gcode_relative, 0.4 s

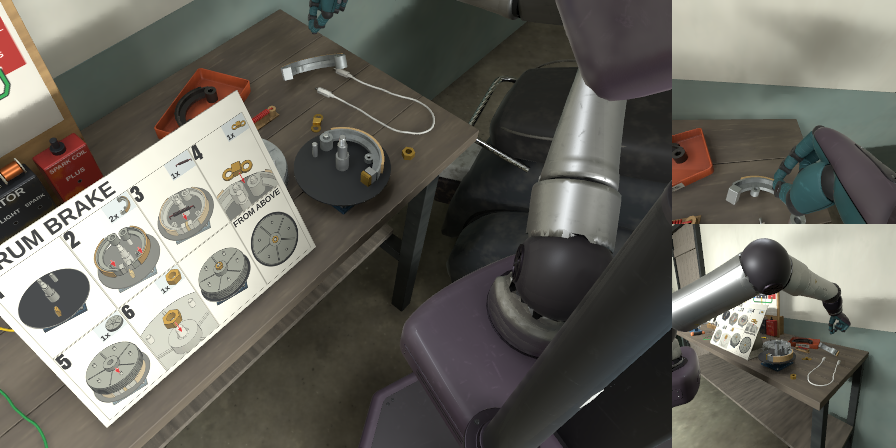R 745 1 140, 5 41 -91, 99 -17 -2, 0, tips 15 39 122, 18 48 123, 6 44 64, -10 41 57, -22 41 52. Base. Camera -120 406 843, 50 -26 -82, -47 -89 0

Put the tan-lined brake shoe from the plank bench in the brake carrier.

G91 G1 X-46.3 Y22.6 Z8.5 A0.3 B0.0 C18.3 S0.0
M100 (thumb) -2.4 -11.6 6.7
M100 (index) -3.1 13.4 6.9
M100 (middle) 0.0 -1.2 11.0
M100 (ring) 0.1 -1.3 10.4
M100 (little) 0.6 -1.8 7.9
